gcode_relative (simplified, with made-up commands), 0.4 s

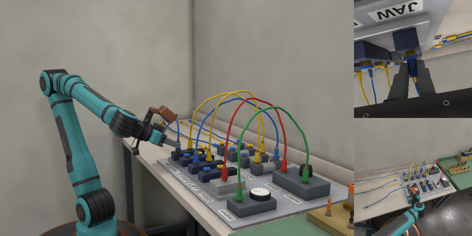R 417 -101 81, 81 35 -47, -40 92 0, 15. Camera 443 -1340 453, -2 98 -21, 100 1 -2

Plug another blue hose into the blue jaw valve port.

G91 G1 X0.0 Y-0.1 Z0.0 A0.2 B0.2 C-0.1 S26.1
